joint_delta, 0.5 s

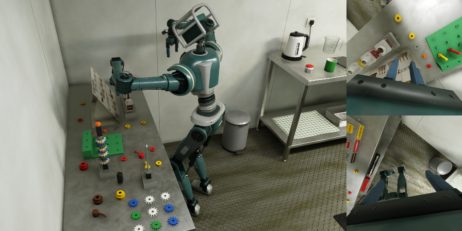R joints 129 59 -102 121 -62 98 -118, 345 -233 353, 0 0 -100, 0 -100 0, 110. L joints 104 56 -101 104 -82 89 46, 454 265 237, 0 -1 -100, 3 100 -1, 30. Torso joints 427. Base. Camera -648 1525 1157, 41 -72 -56, -87 -49 0

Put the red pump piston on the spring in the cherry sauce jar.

L493648465455460494304500
